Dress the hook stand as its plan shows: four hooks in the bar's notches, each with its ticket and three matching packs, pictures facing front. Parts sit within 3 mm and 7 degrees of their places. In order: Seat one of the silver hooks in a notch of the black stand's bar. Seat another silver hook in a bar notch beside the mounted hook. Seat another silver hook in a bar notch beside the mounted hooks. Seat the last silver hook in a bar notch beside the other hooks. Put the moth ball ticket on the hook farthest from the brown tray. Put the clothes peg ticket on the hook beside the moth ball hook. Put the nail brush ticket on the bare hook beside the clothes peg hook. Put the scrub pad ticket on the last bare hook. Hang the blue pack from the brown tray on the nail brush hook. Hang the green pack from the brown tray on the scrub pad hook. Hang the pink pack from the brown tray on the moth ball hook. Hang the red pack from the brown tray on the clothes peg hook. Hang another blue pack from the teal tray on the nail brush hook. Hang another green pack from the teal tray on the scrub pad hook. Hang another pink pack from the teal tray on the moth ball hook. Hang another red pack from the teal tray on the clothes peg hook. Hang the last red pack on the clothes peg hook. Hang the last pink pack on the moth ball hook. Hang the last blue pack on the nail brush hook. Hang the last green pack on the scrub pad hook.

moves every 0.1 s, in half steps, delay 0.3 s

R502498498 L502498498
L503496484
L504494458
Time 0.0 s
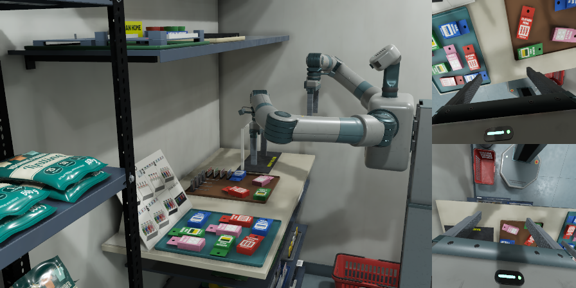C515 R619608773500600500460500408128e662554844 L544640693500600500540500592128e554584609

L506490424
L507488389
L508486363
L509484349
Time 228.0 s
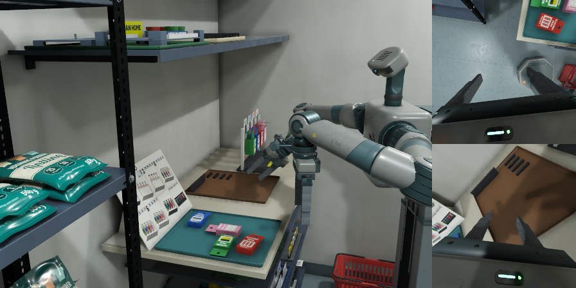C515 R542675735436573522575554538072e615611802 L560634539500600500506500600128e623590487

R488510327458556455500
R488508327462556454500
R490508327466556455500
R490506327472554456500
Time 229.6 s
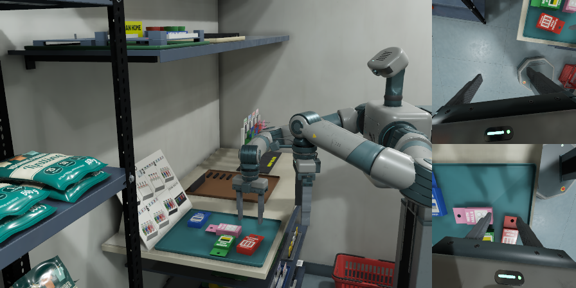C515 R529682621501600501588499453072e560619700 L560634539500600500506500600128e623590487

R491500441
hold
hold
hold
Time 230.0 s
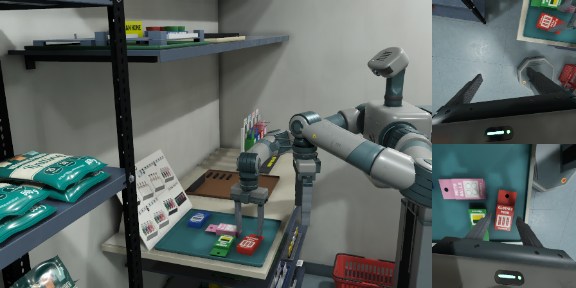C515 R527682604501600501589499453072e562617683 L561634539500600500506500600128e623590487

hold
hold
hold
hold
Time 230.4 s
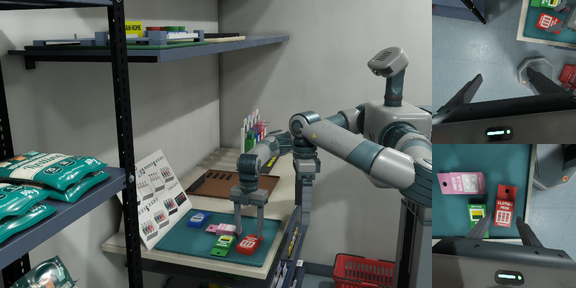C515 R526682602500600500589500454072e563617679 L560634539500600500506500600128e623590487

R503498507
hold
hold
hold
hold
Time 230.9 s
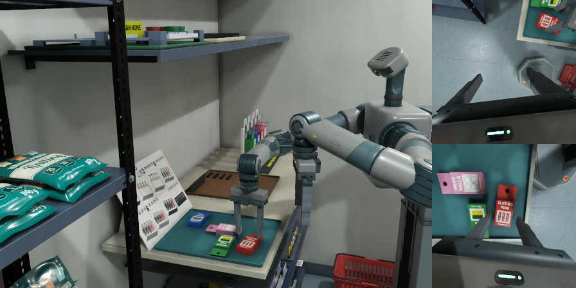C515 R526682602500600500589500454072e563617679 L561634539500600500506500600128e623590487

R502520500
R502540500
R502554500
R502552500
R502546500
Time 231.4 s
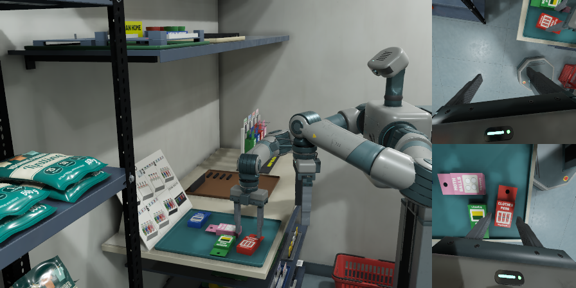C515 R526683602500600500589500454072e563617679 L561634539500600500506500600128e623590487

R502540502
R504526503
hold
hold
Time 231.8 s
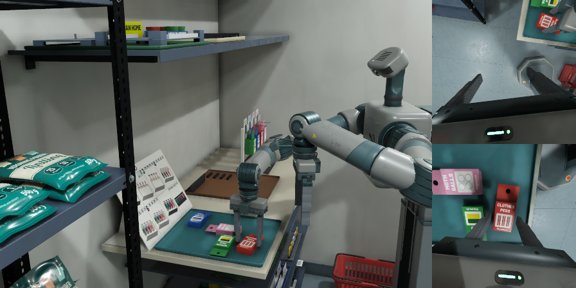C515 R526692602500600501589500454072e565622678 L560634539500600500506500600128e623590487

R502500502498500500497
R502498502
R502498502500500500497
hold
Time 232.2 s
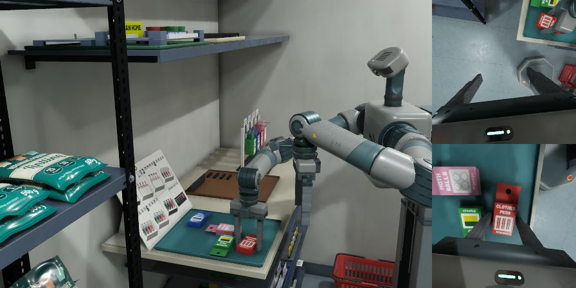C515 R526695602500600500589500454072e565624678 L560634539500600500506500600128e623590487

R504498503500500500497
hold
R504498503500500500497
hold
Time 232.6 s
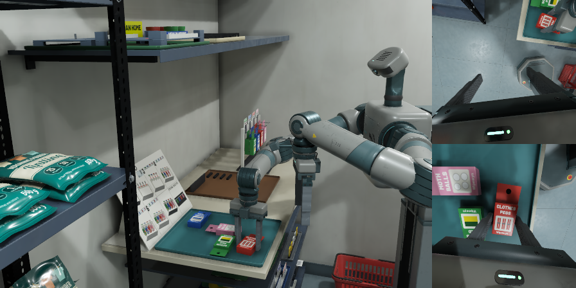C515 R526695602500600500589500454066e565624678 L560634539500600500506500600128e623590487

R502496502500500500497
hold
R502496502500500500497
hold
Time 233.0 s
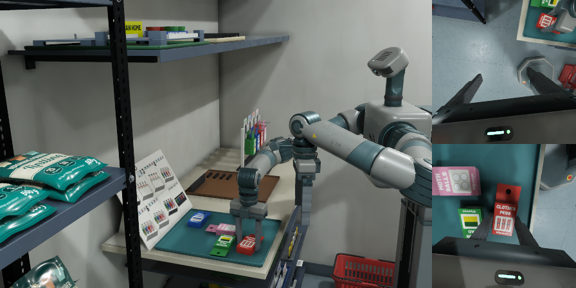C515 R526695602500600500589500454058e565624678 L560634539500600500506500600128e623590487

hold
hold
R502472500
R503446507
R506424532e482462539
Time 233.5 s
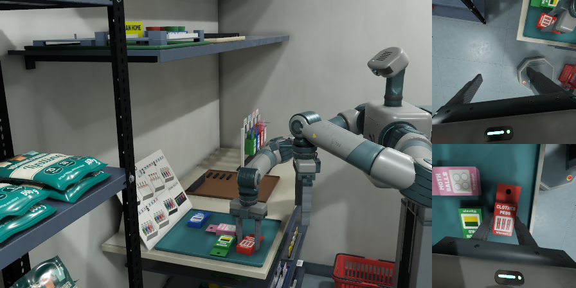C515 R526695602500600500589500454057e565624678 L560634539500600500506500600128e623590487

R509420569e473462576
R514432610
R516446641
R518462662
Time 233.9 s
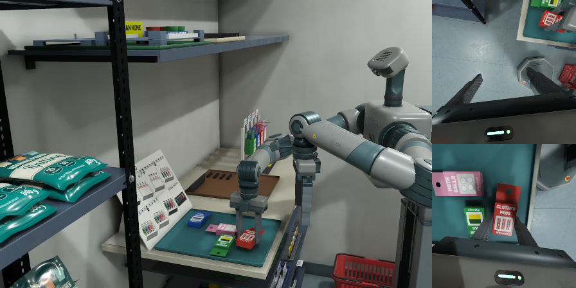C515 R527686606500600500589500454057e563620684 L561634539500600500506500600128e623590487

R518470670
R520478675e507500666
R522484675e517498664
R521488677500498500500
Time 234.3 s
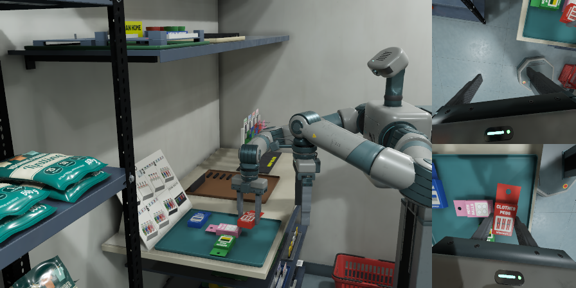C515 R528679626499600500589501454057e560618702 L560634539500600500506500600128e623590487

R521490677502496502500
R517492678504488509500
R515492678511476518500
R515494678517462528500
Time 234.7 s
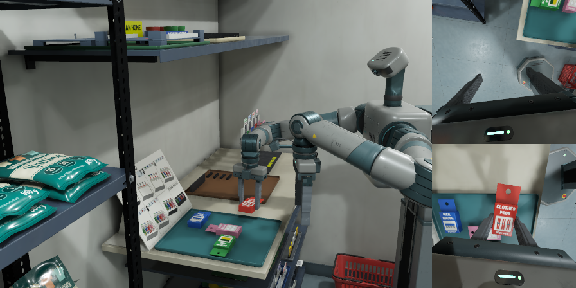C515 R531676653499600500589501454057e562618729 L561634539500600500506500600128e623590487

R515492678523452537500
R515490678529446542500e586470645
R517488678534444545500e600470645
R519488677538444544500e613472642
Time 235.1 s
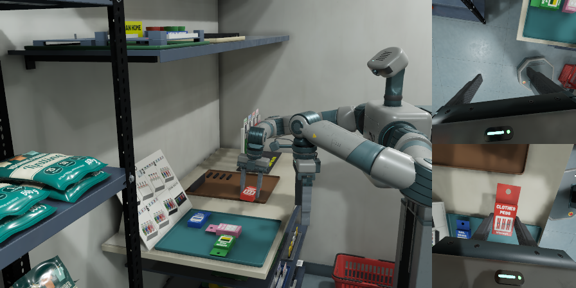C515 R533676682487599504594514467057e571617755 L560634539500600500506500600128e623590486

R522486675543444543500e627476636
R525486676547446542500
R528484674551448540500
R530484673554452539500
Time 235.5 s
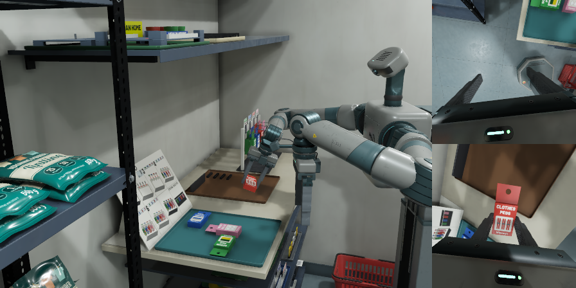C515 R535674710460591514592540502057e586613779 L561634539500600500506500600128e623590486

R532482671558456540500
R534480672562460538500
R538478672564462539500
R541478671566466537500
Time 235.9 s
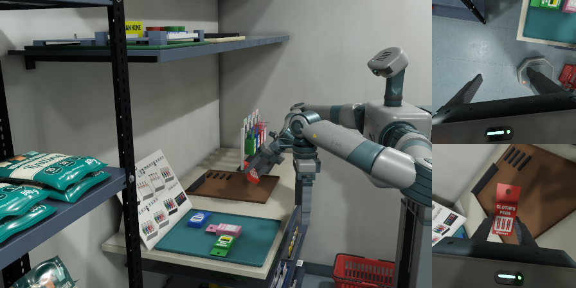C515 R540672742433571523572554544057e618610803 L561634539500600500506500600128e623590487

R543478671571470536500
R543476669572474536500
R545476667575478535500
R550478664573482532500
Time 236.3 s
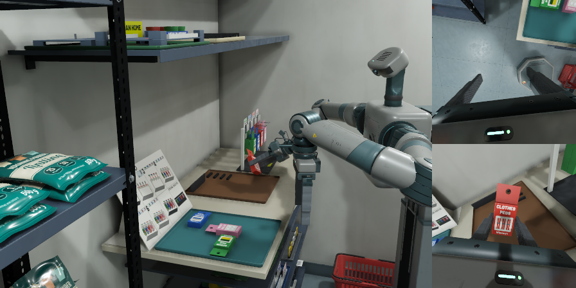C515 R545669766417549528552547571057e642608812 L561634539500600500506500600128e623590487

R552478663569486532500
R555480661560492526500
R555482661547496521500
R555486661530498514500e554478496 Le498500500
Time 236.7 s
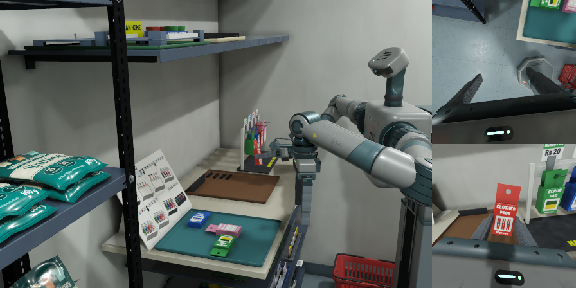C515 R552666793407520532536521591057e666603815 L561634539500600500506500600128e623590487

R555488661e552478496
R557490662507500503500e552482496
R558492664
R560494664
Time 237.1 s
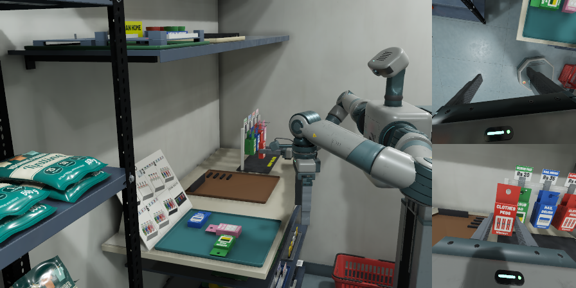C515 R561664823405501531531501595057e678598814 L560634540500600500506500600128e623590487

R561494662
R558492656
R556492645
R546492621
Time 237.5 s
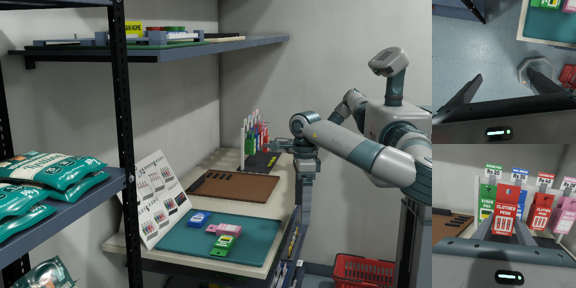C515 R570663849405500531531500595057e683595813 L561634540500600500506500600128e623590487

R537494595
R524494557
R513496529
hold
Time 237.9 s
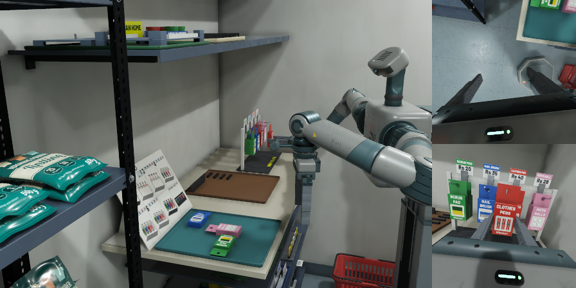C515 R577662869405500531531500595057e682595814 L561634540500600500506500600128e623590487

hold
hold
hold
hold
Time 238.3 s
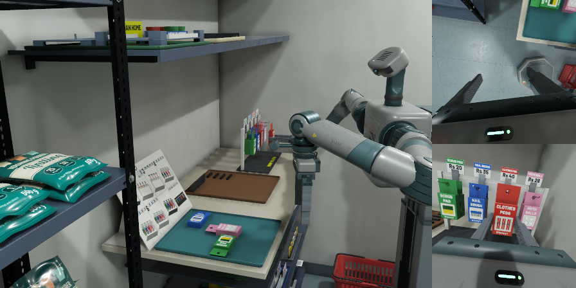C515 R579662874405500531531500595057e680596814 L561634540500600500506500600128e623590487

hold
R501496496
R501496494
hold
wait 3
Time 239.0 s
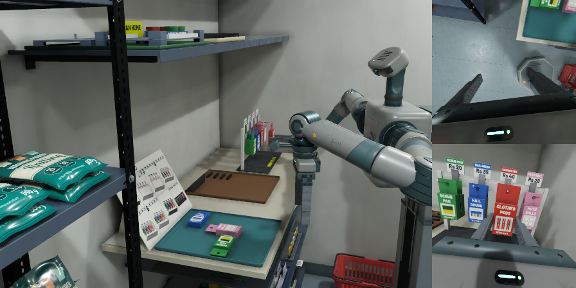C515 R579662874405500532532500595057e681596814 L561634540500600500506500600128e623590487

R487496504500500502500
R472496509
R459498513
R459498514502500502500
R461504511
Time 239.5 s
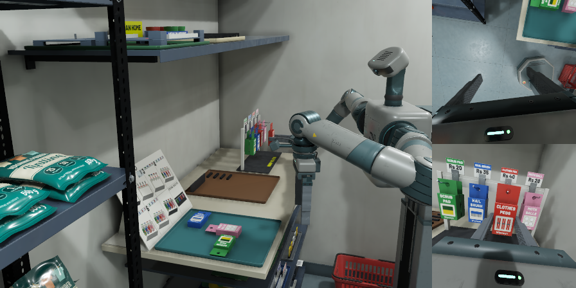C515 R577662874405499532532500595057e679597814 L561634540500600500506500600128e623590487

R468506510
R478508506
R489506504
hold
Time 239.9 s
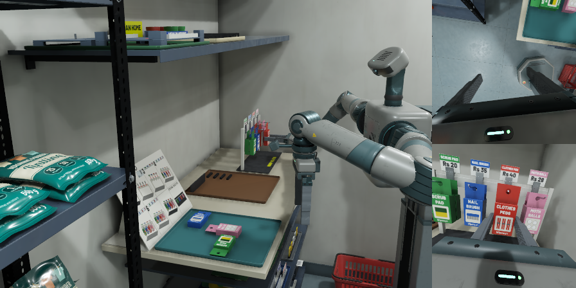C515 R571663877405498531531500595057e674600815 L560634540500600500506500600128e623590487

hold
hold
R502498498500500500515
hold
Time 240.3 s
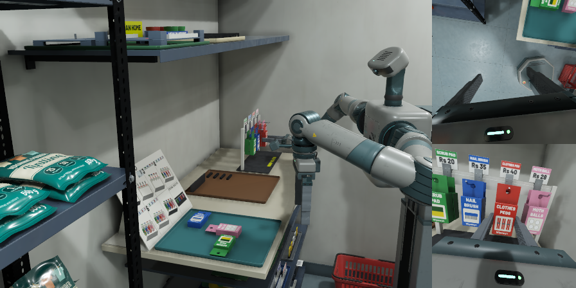C515 R569664877405498532532500595057e672601815 L561634540500600500506500600128e623590487

hold
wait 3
R527496489
R547496476
R552498443
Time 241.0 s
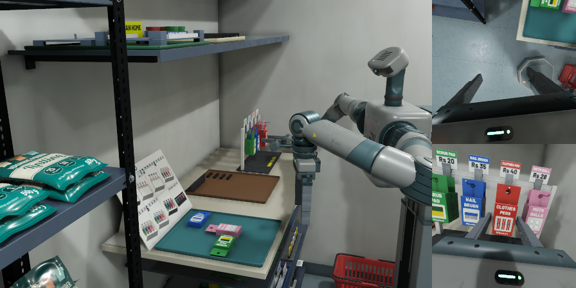C515 R569664877405498532532500595072e672601815 L561634540500600500506500600128e623590487

R534500407e554472496
R504502371e548478495
R482502348e536486495
R466504335498498498500e521492496
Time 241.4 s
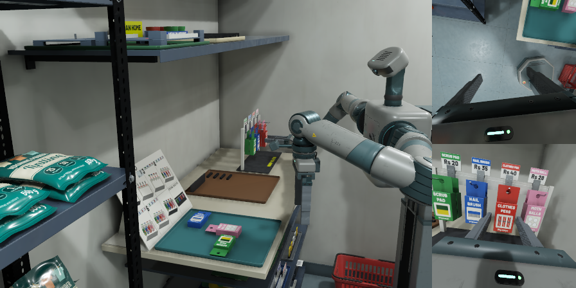C515 R574664874405498532532500595072e676599814 L560634540500600500506500600128e623590487

R461506332497498493500e513494498
R457510333494498480500
R456514335490498466500
R458516345486498457500
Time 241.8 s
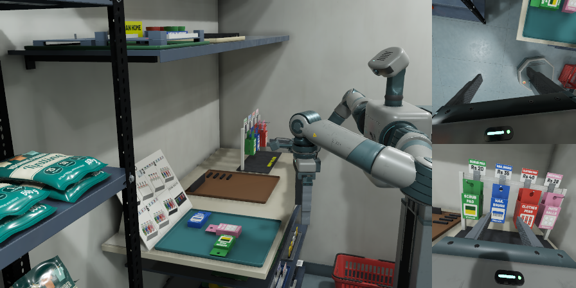C515 R573665853405499532532500595072e683596813 L561634540500600500506500600128e623590487

R461516354483496452500
R465516363483496452500
R468516372483496452500
R471518376484496454500
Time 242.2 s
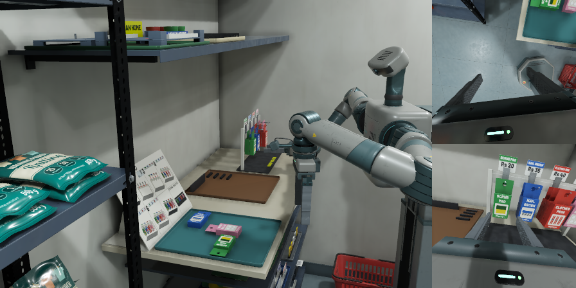C515 R566667827407514533533500594072e685594813 L561634540500600500506500600128e623590487

R471518376484498454500
R471518376483498452500
R473518373483498450500
R471520364482498446500
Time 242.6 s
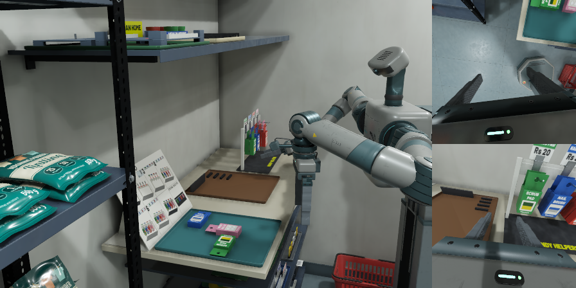C515 R559670804415544529532500595072e679593814 L561634539500600500506500600128e623590487

R470520348479498441500
R466520335477498437500
R468520327476498434500e295570465
R468516327478498433500e279558443
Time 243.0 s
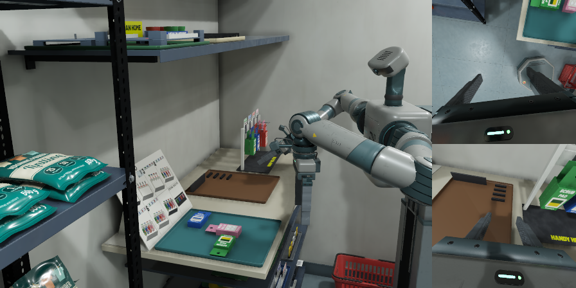C515 R554673784430567524532500595072e663601815 L561634539500600500506500600128e623590487

R468512327478500433500e276542425
R468508327480500433500
R468506327479500437500
R466506327482500446500
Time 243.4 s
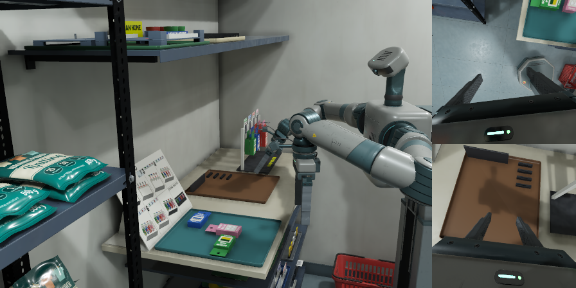C515 R548676757458590513532501595072e630612808 L560634539500600500506500600128e623590487

R461504330486500459500
R457504333491500474500
R452504336
R448506335
